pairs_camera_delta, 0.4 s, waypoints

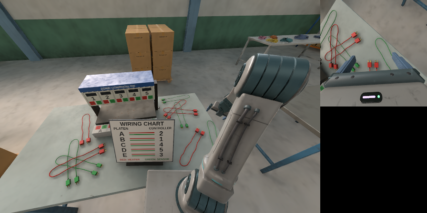R 395 53 759, 8 37 92, 83 48 -27, 110. Base. Camera 764, 0 -71 -70

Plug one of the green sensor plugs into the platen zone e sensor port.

position x=+42 y=+62 z=+46 rotation rx=+7.5 ry=+25.5 rz=+20.7 grip=-25 | base forward=+0 left=+0 turn_left=+0.0
